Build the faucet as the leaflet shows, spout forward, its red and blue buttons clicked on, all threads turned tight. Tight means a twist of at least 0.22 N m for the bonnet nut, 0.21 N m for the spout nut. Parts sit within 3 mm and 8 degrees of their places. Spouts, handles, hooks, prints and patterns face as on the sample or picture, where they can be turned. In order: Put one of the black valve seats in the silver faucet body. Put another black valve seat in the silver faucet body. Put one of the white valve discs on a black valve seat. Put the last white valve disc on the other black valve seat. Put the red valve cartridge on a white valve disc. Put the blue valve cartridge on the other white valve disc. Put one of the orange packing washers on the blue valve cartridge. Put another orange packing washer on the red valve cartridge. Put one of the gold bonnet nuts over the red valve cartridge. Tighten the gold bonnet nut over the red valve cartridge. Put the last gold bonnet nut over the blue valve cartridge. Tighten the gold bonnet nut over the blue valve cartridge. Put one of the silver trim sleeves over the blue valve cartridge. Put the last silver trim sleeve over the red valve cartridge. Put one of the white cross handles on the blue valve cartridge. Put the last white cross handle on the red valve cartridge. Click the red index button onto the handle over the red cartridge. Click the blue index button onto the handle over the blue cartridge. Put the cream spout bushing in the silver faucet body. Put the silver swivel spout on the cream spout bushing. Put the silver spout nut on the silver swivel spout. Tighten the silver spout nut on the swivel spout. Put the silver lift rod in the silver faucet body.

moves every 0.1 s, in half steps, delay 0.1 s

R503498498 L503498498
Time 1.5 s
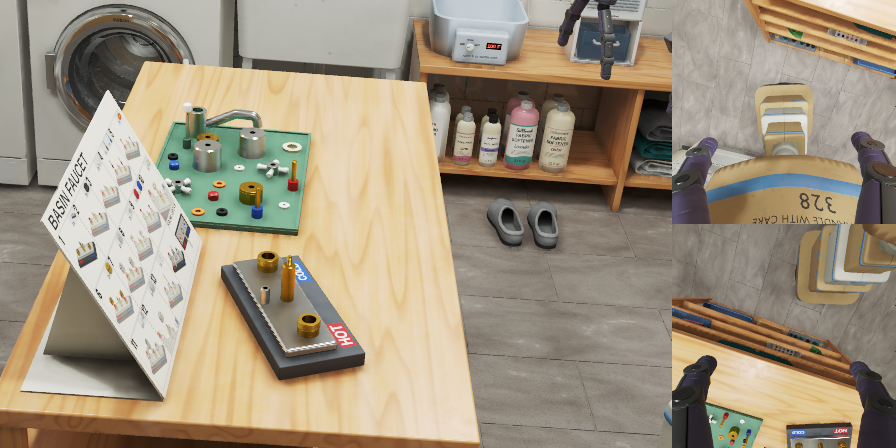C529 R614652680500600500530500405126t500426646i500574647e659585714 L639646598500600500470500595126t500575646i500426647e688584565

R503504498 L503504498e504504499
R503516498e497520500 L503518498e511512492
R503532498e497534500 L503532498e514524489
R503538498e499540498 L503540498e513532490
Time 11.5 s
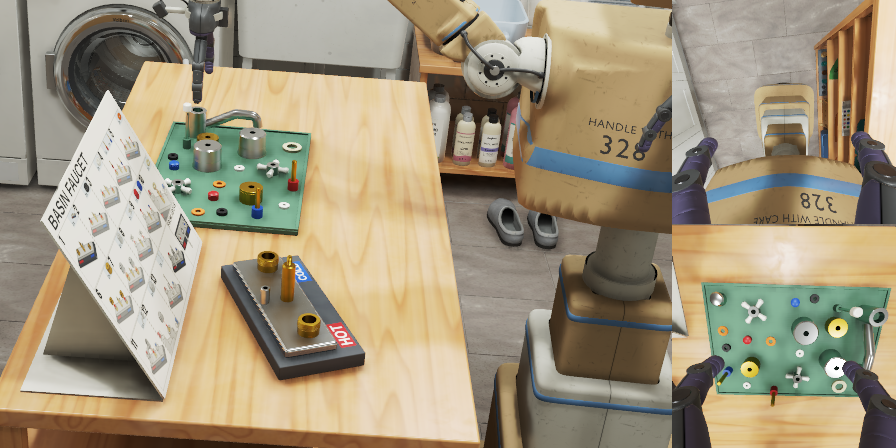C529 R458688707500600500512500599107t500438646i500562647e521613689 L641656603500600500400500506126t500575646i500426647e694591641

R513510480498534501500t500506500i500489500
R513512478500536500500t500505500i500489500
R512512479500536500500t500506500i500488500
R512512479500536500500t500507500i500489497
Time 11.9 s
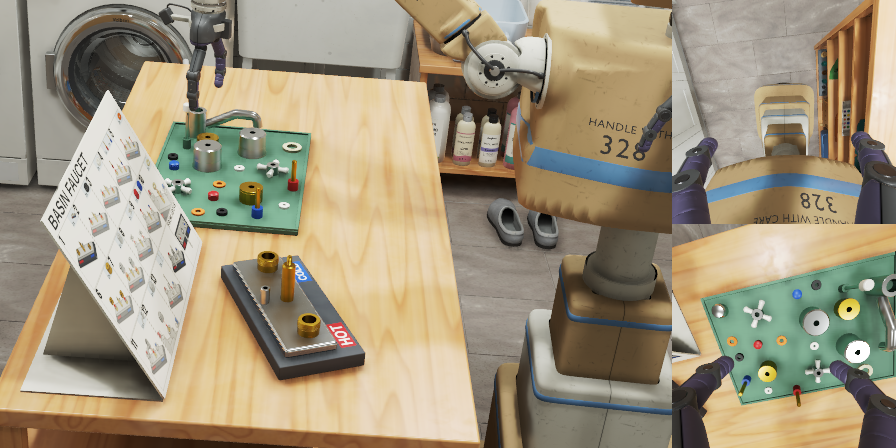C529 R460691703500600500534500594089t500444646i500550647e523611688 L641656603500600500400500506126t500575646i500426647e694591641

R513512480500536500500t500508500i500489493
R514512479500536500500t500508500i500487486
R513514480500536500500t500508498i500488487
R512514479500536500500t500508495i500489491
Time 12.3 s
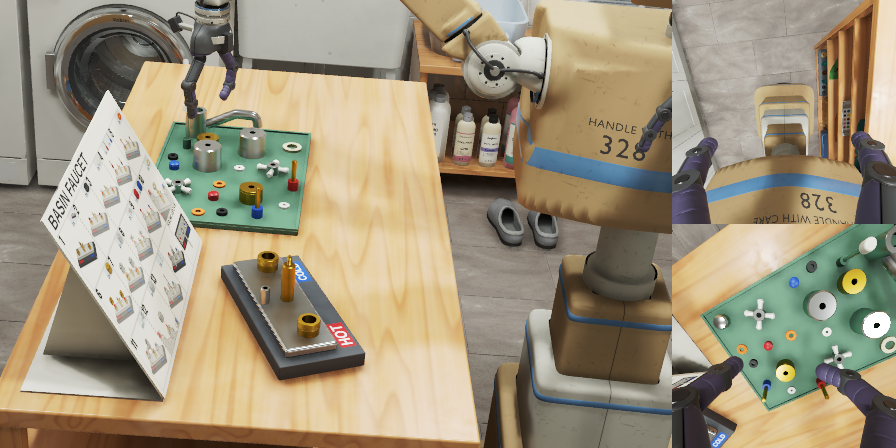C529 R462695697500600500561500579059t500456645i500531633e524610688 L641656603500600500400500506126t500575646i500426647e694591641

R512514479500536500500t500508491i500490496
R513514480498536501500t500510488i500491499
R513514480498536501500t500511489i500494500
R512514479500536500500t500509493
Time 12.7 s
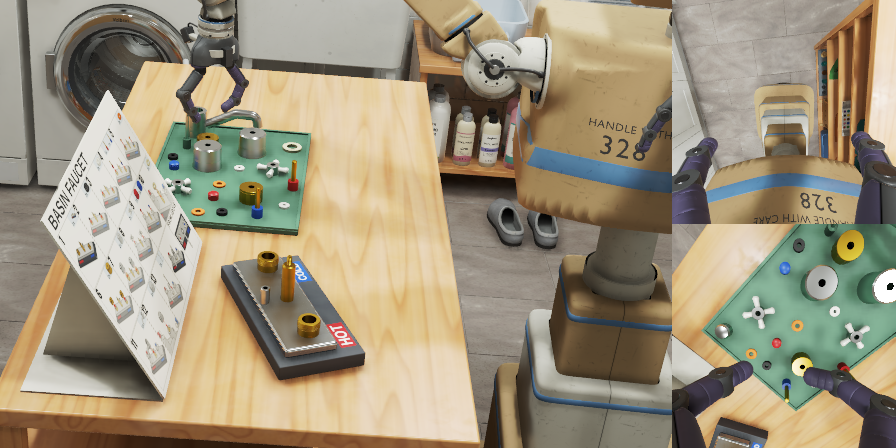C529 R464698693500600500578500562039t500467633i500523631e524610690 L641656603500600500400500506126t500575646i500426647e694591641

R512514479500536500500t500506497i500498500
R514516479500536500500t500505499
R513516480500536500500t500505500
R512516479500536500500t500505500
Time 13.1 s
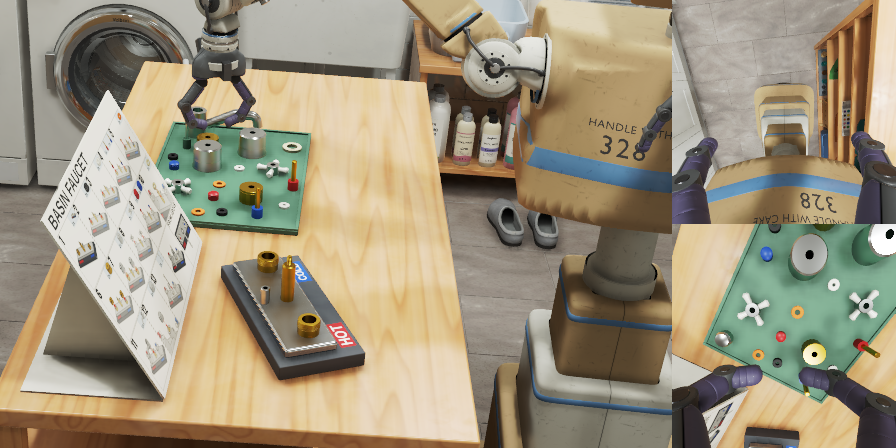C529 R466702688500600500592500538029t500475630i500521631e524611691 L641656603500600500400500506126t500575646i500426647e694591641

R512518479500536500500
R513518478498536501500
R514518479498536501500
R513516480500538500500
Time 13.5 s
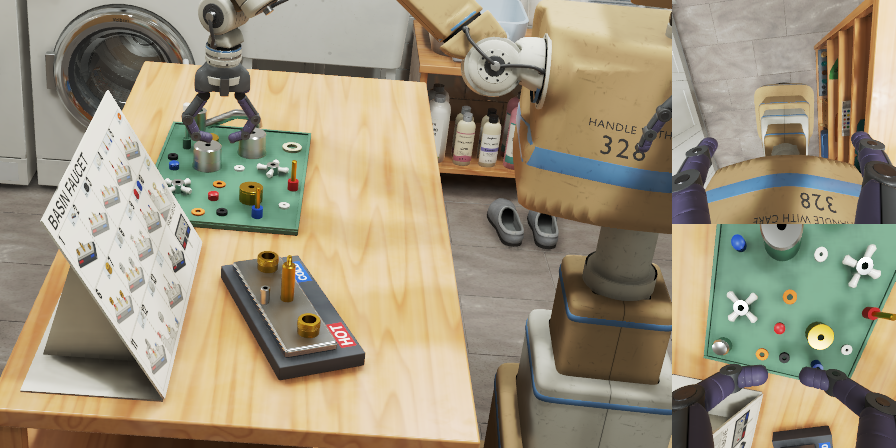C529 R468707683499600500599501512026t500478630i500521631e523613693 L641656603500600500400500506126t500575646i500426647e694591641

R512518479499536498500
R512518479499536498500
R512520479500536500500
R512522479500536500500
